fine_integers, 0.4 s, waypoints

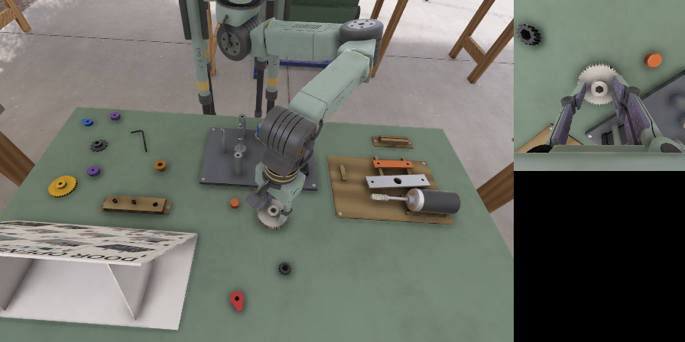R 745 22 878, 0 0 -100, -78 -62 0, 45. Base. Camera 1026 -79 1411, -59 12 -80, 14 99 4
74457,2200,87843,-28270,13658,45,4492,0,0,0

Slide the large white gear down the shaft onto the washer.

74452,2192,87944,-28271,13658,35,1391,5,-2,1
